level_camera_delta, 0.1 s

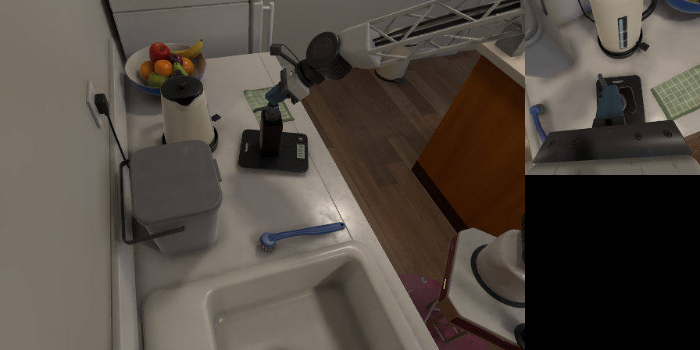R 55 582 747, -71 70 0, 0 0 100, 0. Camera 790, 4 78 63, 100 -5 0

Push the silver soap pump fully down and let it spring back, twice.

R500482499500500500501
